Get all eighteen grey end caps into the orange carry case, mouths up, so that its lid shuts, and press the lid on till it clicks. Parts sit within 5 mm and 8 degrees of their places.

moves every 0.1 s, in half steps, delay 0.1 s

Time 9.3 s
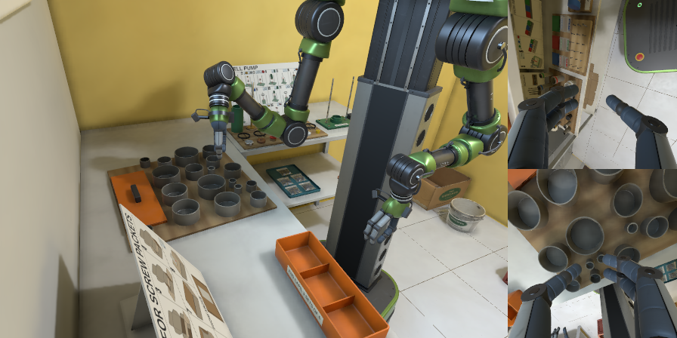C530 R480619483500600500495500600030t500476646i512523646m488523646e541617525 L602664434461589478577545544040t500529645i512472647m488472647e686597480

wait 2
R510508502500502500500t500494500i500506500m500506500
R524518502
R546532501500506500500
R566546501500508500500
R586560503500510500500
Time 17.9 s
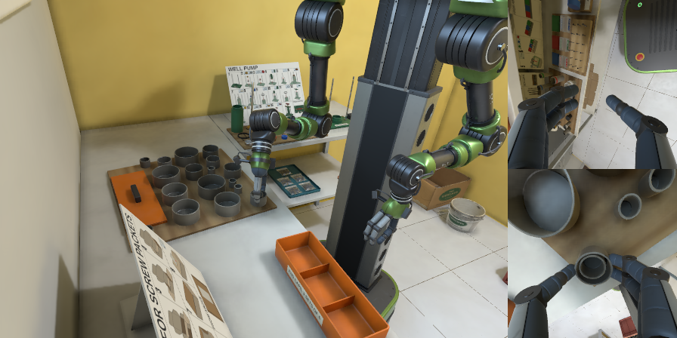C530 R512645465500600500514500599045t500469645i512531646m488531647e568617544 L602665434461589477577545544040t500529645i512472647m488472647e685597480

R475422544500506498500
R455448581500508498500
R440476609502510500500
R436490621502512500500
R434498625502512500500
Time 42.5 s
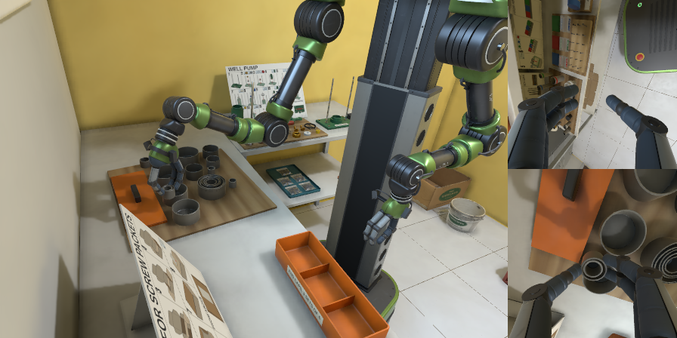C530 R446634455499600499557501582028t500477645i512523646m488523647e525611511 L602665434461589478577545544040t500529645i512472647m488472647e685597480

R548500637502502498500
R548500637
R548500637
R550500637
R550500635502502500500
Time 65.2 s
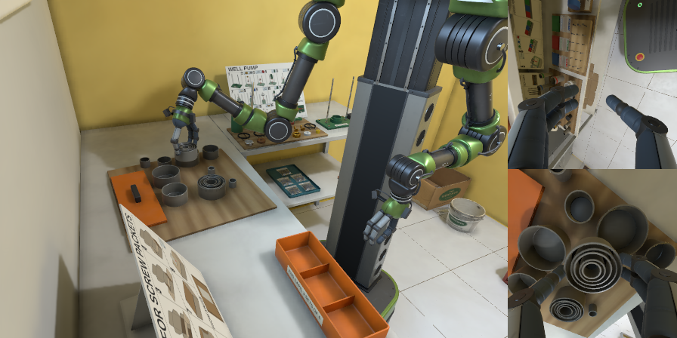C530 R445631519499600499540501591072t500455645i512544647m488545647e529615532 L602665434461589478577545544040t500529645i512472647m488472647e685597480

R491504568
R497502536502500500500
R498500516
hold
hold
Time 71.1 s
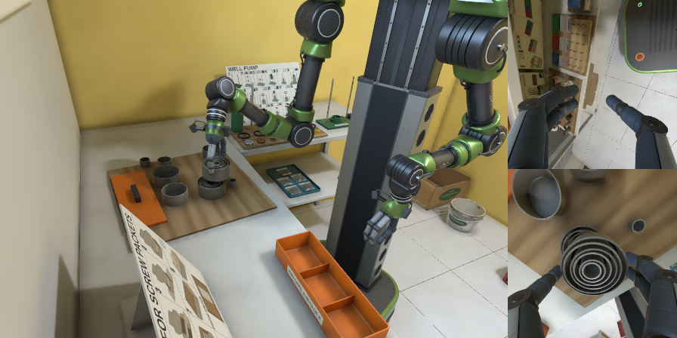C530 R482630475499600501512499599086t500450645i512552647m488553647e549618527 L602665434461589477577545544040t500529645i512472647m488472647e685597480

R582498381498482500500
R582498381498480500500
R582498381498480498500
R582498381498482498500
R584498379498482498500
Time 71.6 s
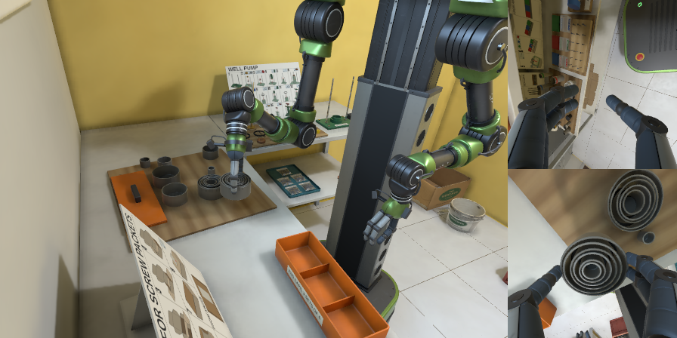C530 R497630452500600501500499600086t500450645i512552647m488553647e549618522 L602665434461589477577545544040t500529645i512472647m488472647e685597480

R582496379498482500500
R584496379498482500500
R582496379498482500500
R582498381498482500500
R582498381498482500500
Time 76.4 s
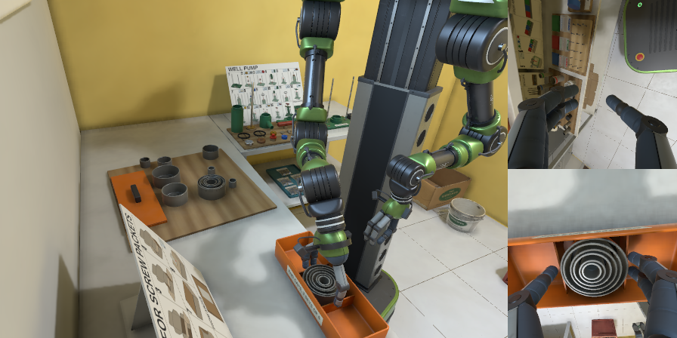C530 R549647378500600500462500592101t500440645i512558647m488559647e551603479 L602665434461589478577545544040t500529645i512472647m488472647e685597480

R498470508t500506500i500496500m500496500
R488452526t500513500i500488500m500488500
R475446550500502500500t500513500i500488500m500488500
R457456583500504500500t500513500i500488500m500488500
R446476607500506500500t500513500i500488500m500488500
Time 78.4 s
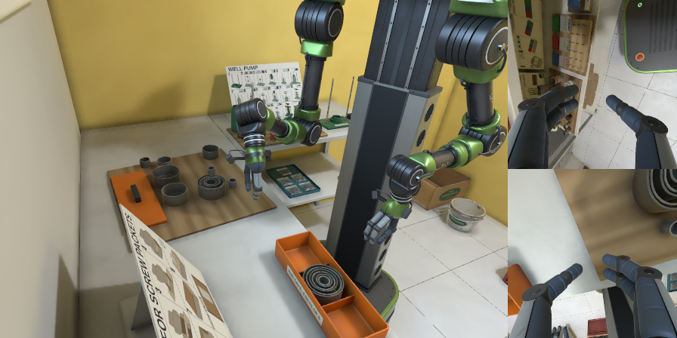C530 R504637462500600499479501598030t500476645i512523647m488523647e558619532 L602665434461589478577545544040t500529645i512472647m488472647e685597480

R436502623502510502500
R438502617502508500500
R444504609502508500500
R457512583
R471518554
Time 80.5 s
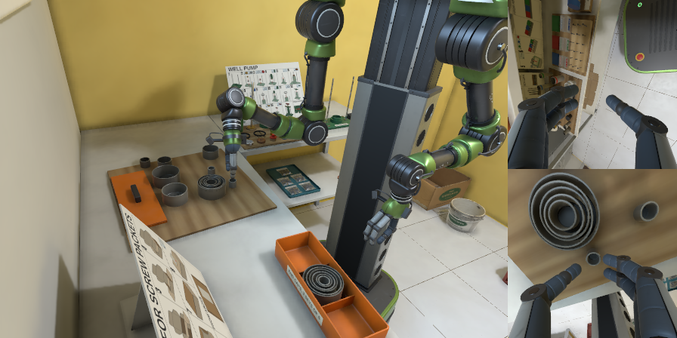C530 R490640488500600500486500599031t500475645i512523647m488523647e562618532 L602665434461589477577545544040t500529645i512472647m488472647e685597480

R504534498
R502540500
R500540500
R500534500
R500522500
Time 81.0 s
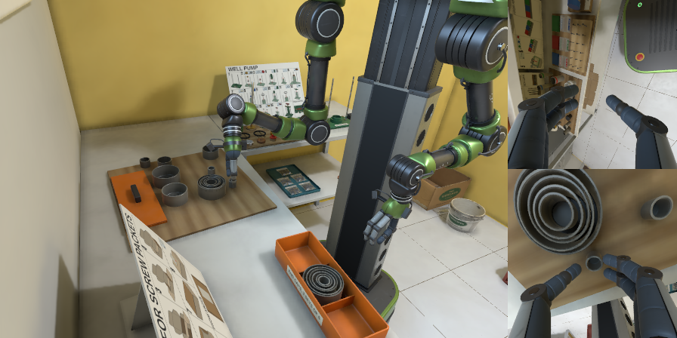C530 R490648488500600500486500599031t500475645i512523647m488523647e565618533 L602665434461589477577545544040t500529645i512472647m488472647e685597480

R500514500t500504500i500496500m500496500
Rt500512500i500488500m500488500
R500504500t500512500i500488500
Rt500504499i500497499m500497499
Rt500506496i500496497m500495497
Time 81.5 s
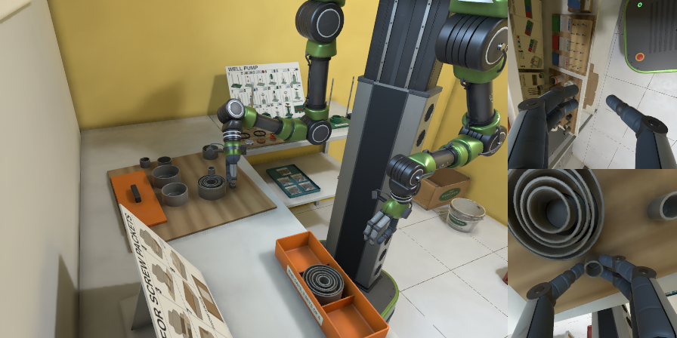C530 R490650488500600500486500599019t500481647i512517648m488518648e565618534 L602665434461589477577545544040t500529645i512472647m488472647e685597480

Rt500510495i500493496m500492496
R500498500
R500488500m500491497
R500472500i500492498
R500446500
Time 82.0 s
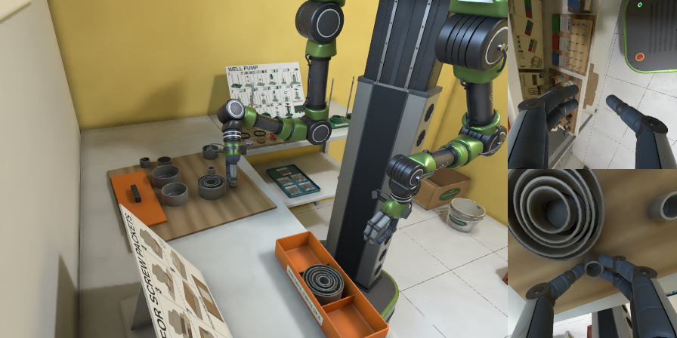C530 R490649488500600500486500599018t500482645i512517646m488518646e565618534 L602665434461589477577545544040t500529645i512472647m488472647e685597480

R496424498
R472424484
R441440467
R419464453
R415484451
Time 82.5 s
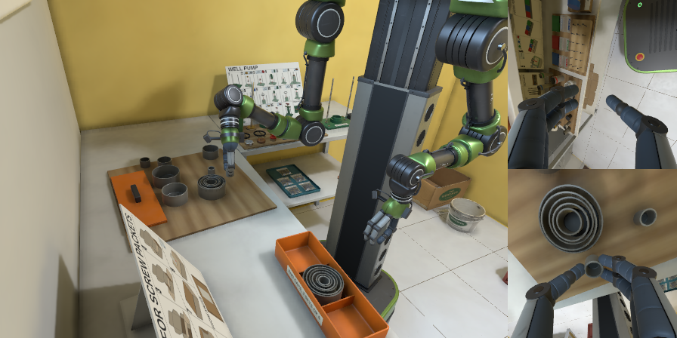C530 R483635484500600500486500599018t500482645i512517646m488517646e552619529 L602665434461589477577545544040t500529645i512472647m488472647e685597480

R431498461
R454504473
R476504486
hold
hold
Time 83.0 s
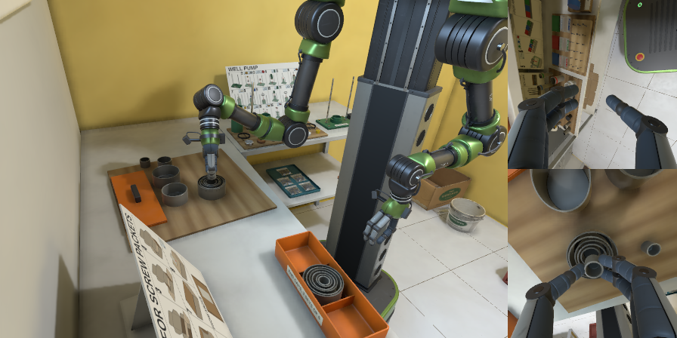C530 R473636478500600500486500599018t500482645i512517646m488517646e542617525 L602665434461589478577545544040t500529645i512472647m488472647e685597480

hold
R502500500
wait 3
R500502498t500512495i500490496m500489496
R500506496500500502500t500520491i500484493m500483493
R502518496t500524489i500481492m500480492
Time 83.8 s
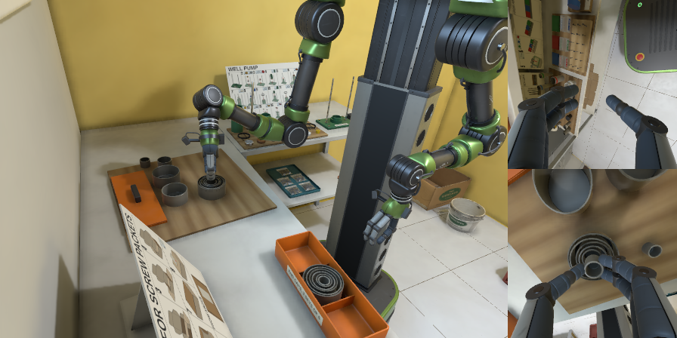C530 R473636478500600500486500599017t500482645i512517646m488517646e542617525 L602665434461589477577545544040t500529645i512472647m488472647e685597480

R502528500i500481492
R502528502t500523489m500480492
R502520502t500518492i500485494m500484494
R502510500t500506498i500495499m500495499
Rt500499500i500501500m500501500
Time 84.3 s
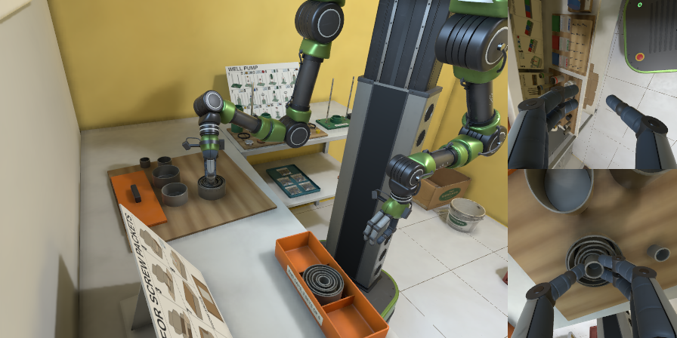C530 R473641477499600500486500599017t500483644i512517646m488517646e544618525 L602665434461589478577545544040t500529645i512472647m488472647e685597480

Rt500498500i500502500m500502500
Rt500497500i500503500m500503500
Rt500496500i500504500m500504500
Rt500487501i500513500m500513500
Rt500480501i500520500m500519500
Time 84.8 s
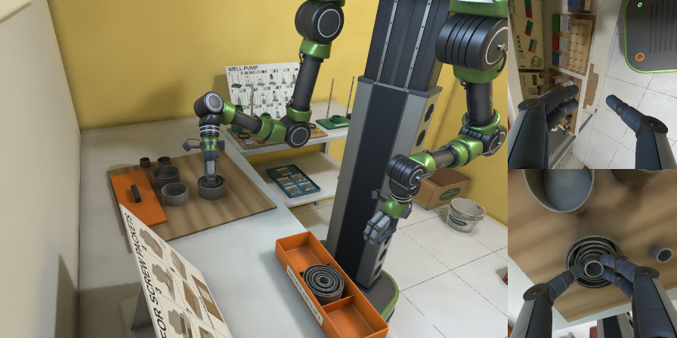C530 R473641477499600500486500599026t500478645i512522647m488522647e544618525 L602665434461589478577545544040t500529645i512472647m488472647e685597480

Rt500474501i500525500m500525500
Rt500473500i500527500m500526500
Rt500480500i500520500m500520500
Rm500512499
hold
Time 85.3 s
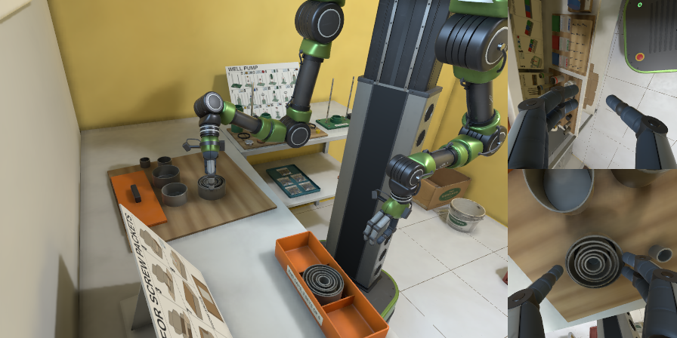C530 R473641477499600500486500599095t500443646i512555647m488555647e544618525 L602665434461589478577545544040t500529645i512472647m488472647e685597480

hold
R500502502
R502512504
R502524506
R502524506
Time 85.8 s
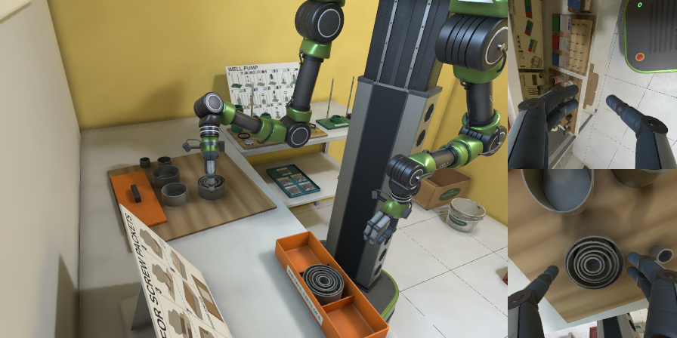C530 R473643478499600500486500599100t500441646i512558647m488558647e545618526 L602665434461589478577545544040t500529645i512472647m488472647e685597480

R502516504t500503500i500497500m500496500
R500508502t500511500i500489500m500488500
Rm500488500
Rt500510499i500489499m500488500
Rt500504500i500497500m500496501
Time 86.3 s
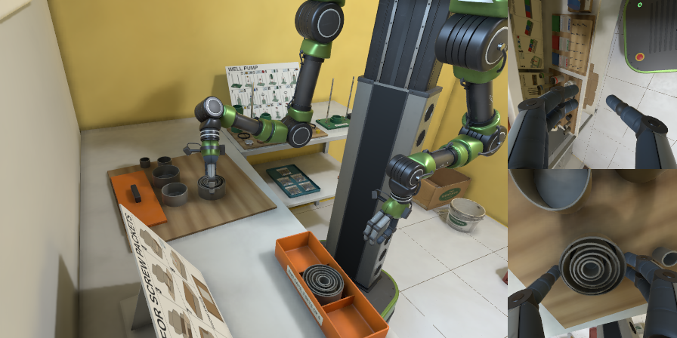C530 R473645478499600500486500599088t500447645i512552646m488552646e546618526 L602665434461589477577545544040t500529645i512472647m488472647e685597480

R502500500t500516500i500490500m500488500
R502498500t500528498i500481500m500479500
R502486500t500530497i500478499m500477499
R500470500t500531496i500475498m500474498
R500438500
R506416494
R528418470
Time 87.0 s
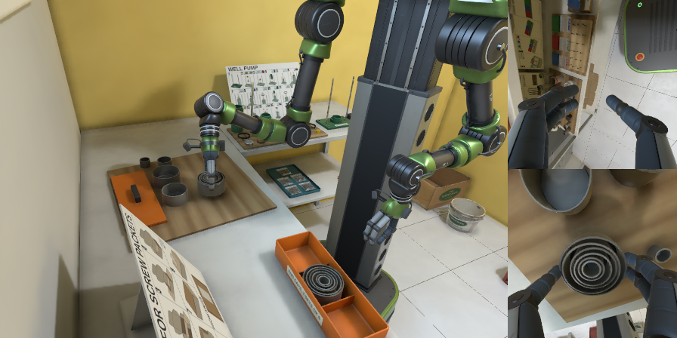C530 R473636478499600500486500599086t500449645i512551646m488552646e543618525 L602665434461589477577545544040t500529645i512472647m488472647e685597480

R553438441
R573464417500498498500
R585482405
R588494401500496500500
R588498399
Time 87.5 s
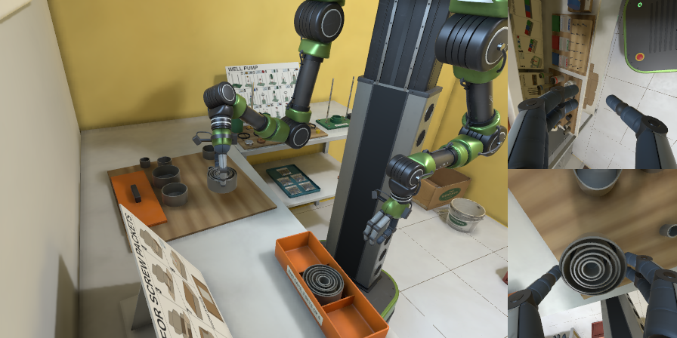C530 R487630462500600501485499599086t500449645i512551646m488552646e545618522 L602665434461589477577545544040t500529645i512472647m488472647e685597480

R588498401
R588496401498498498500
R588496399498496498500
R588496399
R588498399
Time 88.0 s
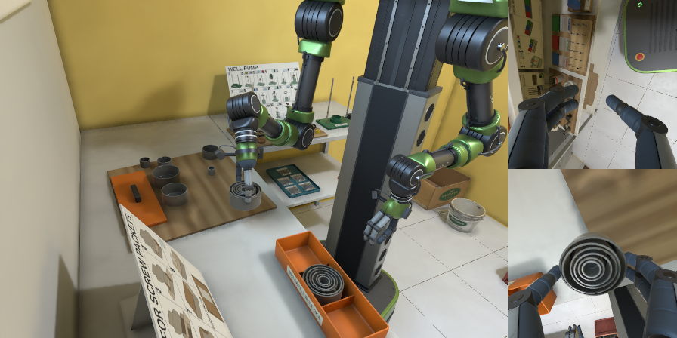C530 R505630441500600501483499598086t500449645i512551646m488552646e546617517 L602665434461589477577545544040t500529645i512472647m488472647e685597480

R588498401498498500500
R588498401498496500500
R588498401
R588496401
R586496401498498500500
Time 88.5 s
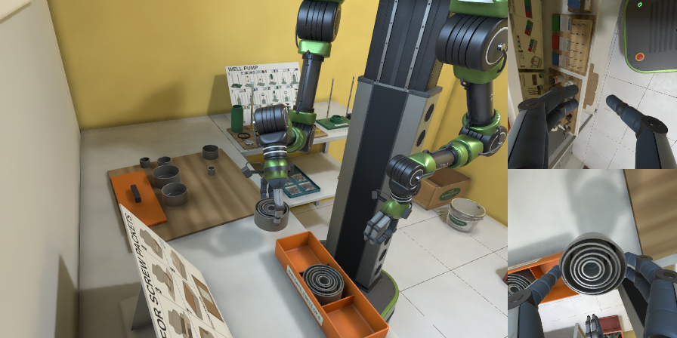C530 R524630419499600501481499598086t500449645i512551646m488552646e547615507 L602665434461589478577545544040t500529645i512472647m488472647e685597480

R583496405498498500500
R575498415498496500500
R559500435
R541504455
R522502478
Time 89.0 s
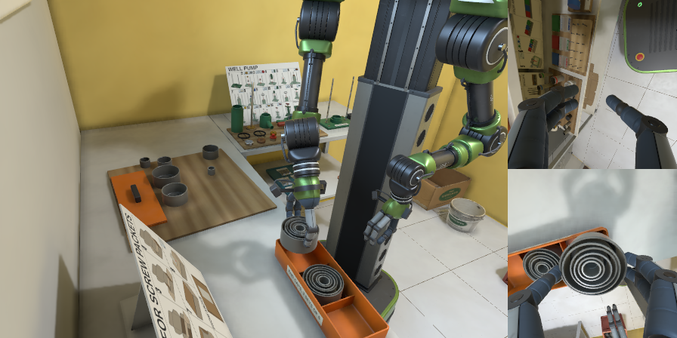C530 R539631402499600501479499598086t500449645i512551646m488552646e550612496 L602665434461589478577545544040t500529645i512472647m488472647e685597480

hold
R502498500
hold
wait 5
R500496506
hold
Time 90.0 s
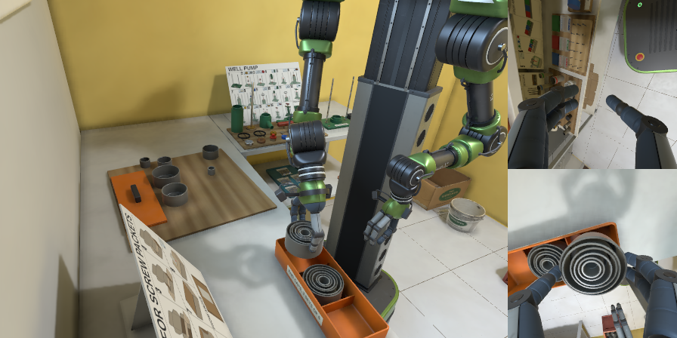C530 R540631401499600500479500598086t500449645i512551646m488552646e550612495 L602665434461589478577545544040t500529645i512472647m488472647e685597480

hold
hold
hold
R500500506
R502504508
R502512508500500498500
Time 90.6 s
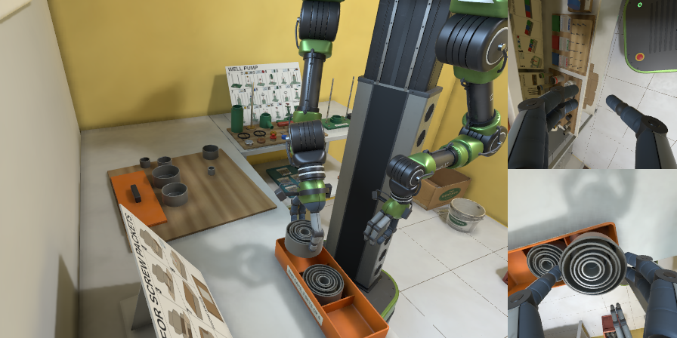C530 R540631402499600500479500598086t500449645i512551646m488552646e550612496 L602665434461589478577545544040t500529645i512472647m488472647e685597480

R502518506
R500526504
R500532502
R500532502
R502530504
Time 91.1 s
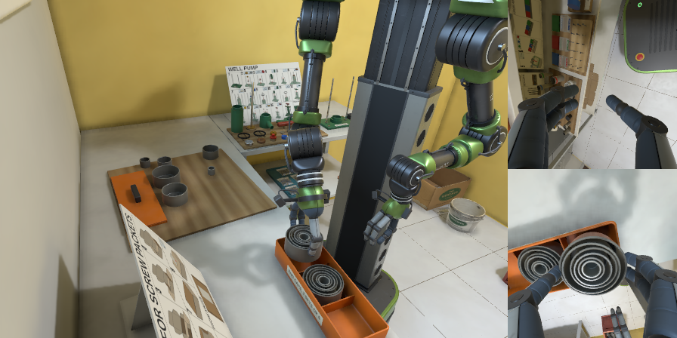C530 R540637402500600500479500598086t500449645i512551646m488552646e550613498 L602665434461589478577545544040t500529645i512472647m488472647e685597480

R502522504
R502518504t500523499i500481500m500480500
Rt500508500i500494500m500493500
Rt500499500i500501500m500501500
Rt500498500i500502500m500502500
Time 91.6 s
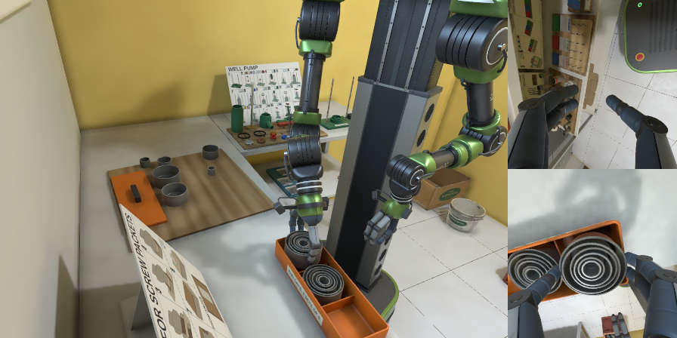C530 R540641403500600500479500598088t500447645i512553646m488553646e551614500 L602665434461589478577545544040t500529645i512472647m488472647e685597480

Rt500497500i500503500m500503500
Rt500497500i500504500m500504500
Rt500494500i500505500m500504500
R500500502m500503500
hold
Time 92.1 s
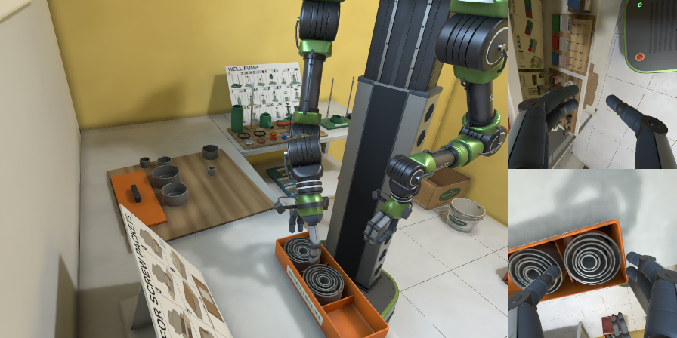C530 R540641403500600500479500598099t500441645i512558647m488558646e551613500 L602665434461589478577545544040t500529645i512472647m488472647e685597480

hold
R500498502
R504488496500498500500
R508478482500496500500
R519476450500490500500
R529484420500482500500
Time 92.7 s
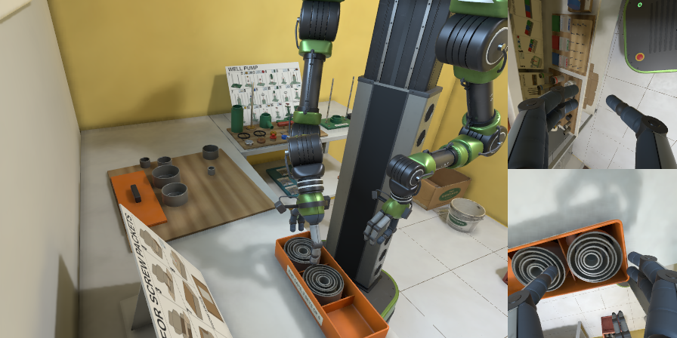C530 R541638400500600500477500597101t500440645i512559647m488558646e550612497 L602665434461589478577545544040t500529645i512472647m488472647e685597480

R538490397500478500500
R538494391500476500500
R535496411498480500500
R525496436498486500500
R514498468
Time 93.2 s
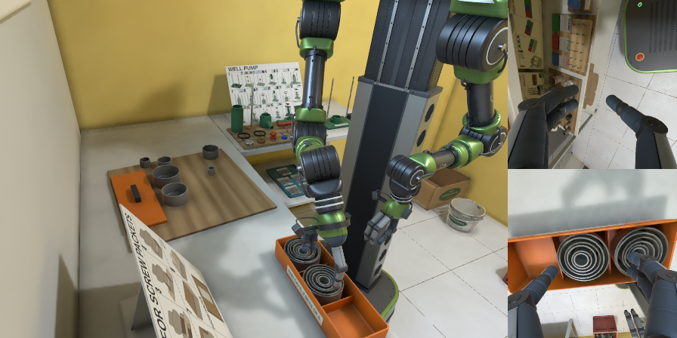C530 R548637380500600501463499593101t500440645i512559647m488558646e551603479 L602665434461589478577545544040t500529645i512472647m488472647e685597480

hold
hold
hold
hold
hold
R500498502
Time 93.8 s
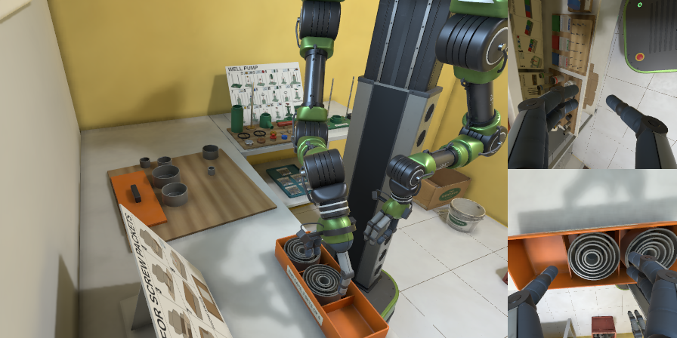C530 R549637378500600500462500592101t500440645i512559647m488558646e551602477 L602665434461589478577545544040t500529645i512472647m488472647e685597480

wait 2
R496496514504498502500
R488494528510498506500
R479490550518498510500
R473488564526500512500
R473488564526502510500
R479492552520502508500
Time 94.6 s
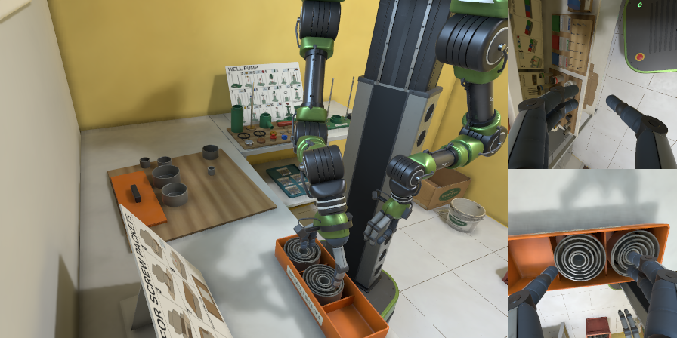C530 R545636387494599513462486591101t500440645i512559647m488558646e550603478 L602665434461589478577545544040t500529645i512472647m488472647e685597480

R488508532512500506500
R496524516
R500532506
R500530504
R500520502
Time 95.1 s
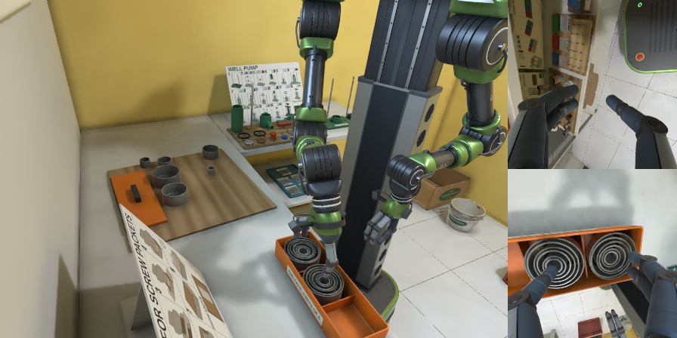C530 R543639391492598518462480590101t500440645i512559647m488558646e550604480 L602665434461589478577545544040t500529645i512472647m488472647e685597480

R500512504
R504504506
R508500508
R512498510
R512498510
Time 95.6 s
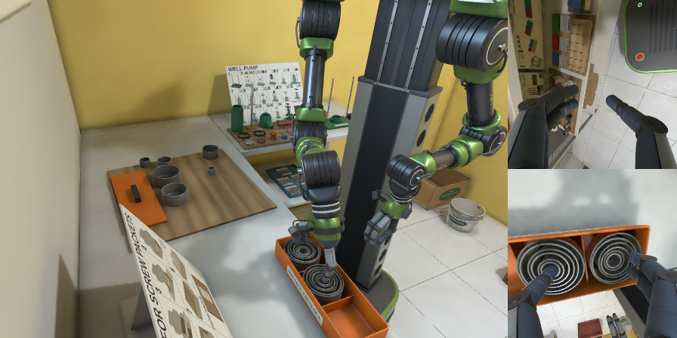C530 R544642392492598518462480590101t500440645i512559647m488558646e551605481 L602665434461589478577545544040t500529645i512472647m488472647e685597480

R512498512
R512498512
R512500512
R512500512
hold
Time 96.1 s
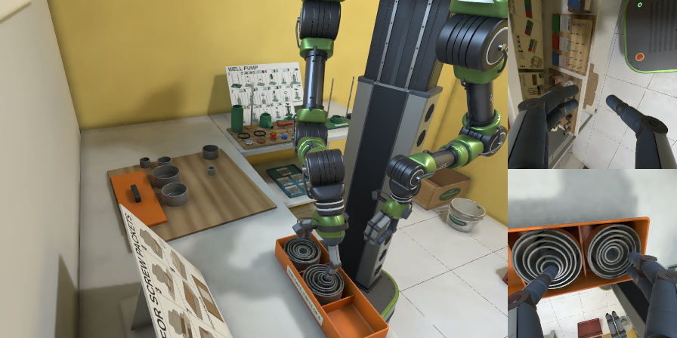C530 R547642394492598518462480590101t500440645i512559647m488558646e552606483 L602665434461589478577545544040t500529645i512472647m488472647e685597480

hold
R498498500
R494498498
R490498494
R488498494
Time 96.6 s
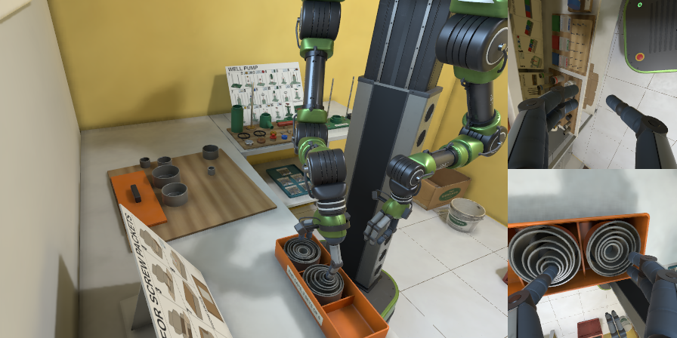C530 R547642394492598518462480590101t500440645i512559647m488558646e552606482 L602665434461589478577545544040t500529645i512472647m488472647e685597480

R486498494
R486498496
R486498496
R488498494
R488498494
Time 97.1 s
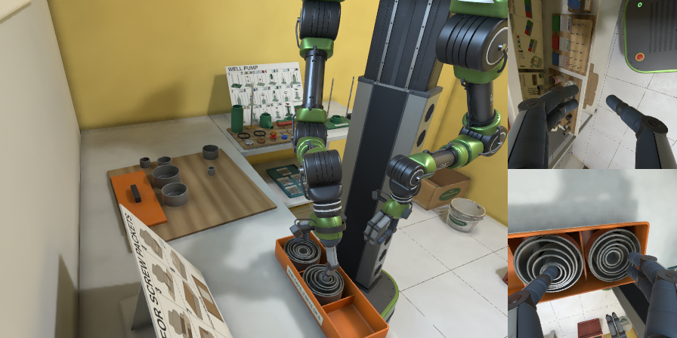C530 R544642392492598518462480590101t500440645i512559647m488558646e551605481 L602665434461589478577545544040t500529645i512472647m488472647e685597480

R488498494
R488498494
R488500494
hold
hold
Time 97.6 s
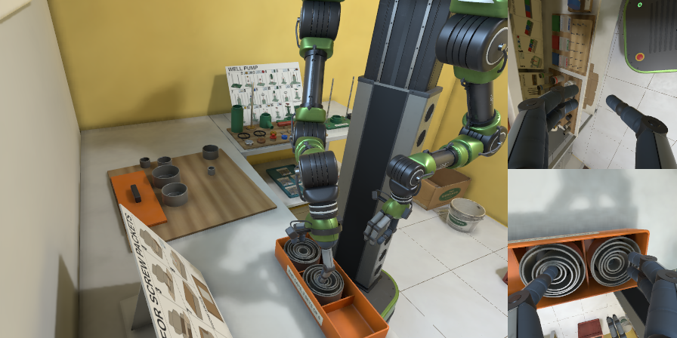C530 R542642390492598518462480590101t500440645i512559647m488558646e550603479 L602665434461589478577545544040t500529645i512472647m488472647e685597480

R502498504
R508498508t500500501
R512498510
R514498512
R514498512
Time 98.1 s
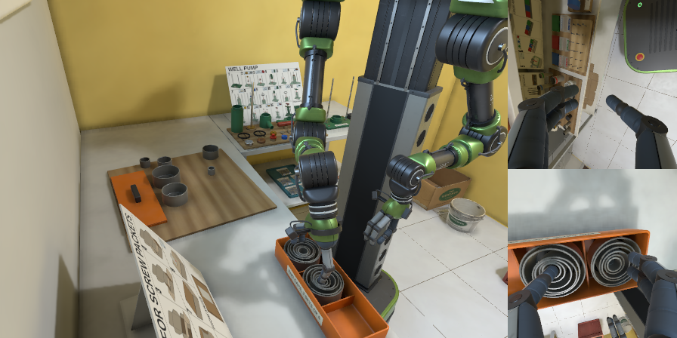C530 R543642391492598518462480590101t500440646i512559647m488558646e550604480 L602665434461589478577545544040t500529645i512472647m488472647e685597480

R514498512
hold
hold
R498494502
R496486500
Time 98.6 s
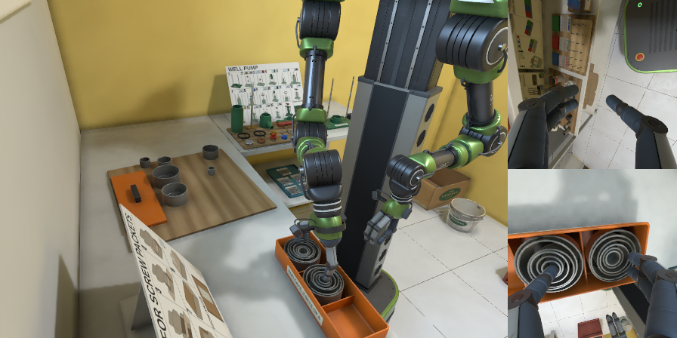C530 R545642392492598518462480590101t500440646i512559647m488558646e551605481 L602665434461589478577545544040t500529645i512472647m488472647e685597480

R496470498
R498456498
R504464488496500498500
R510480476490500494500
R517500454480500490500
